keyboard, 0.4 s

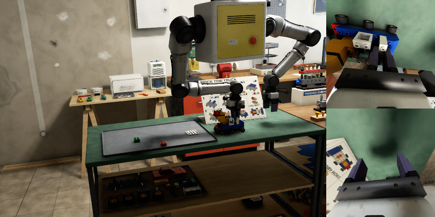R 634 513 1786, 0 100 0, 22 0 -97, 76. L 397 526 1691, 1 100 0, 97 -1 23, 15. Camera 1436, -1 26 97, 100 6 0

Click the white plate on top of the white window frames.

L> r4 z15
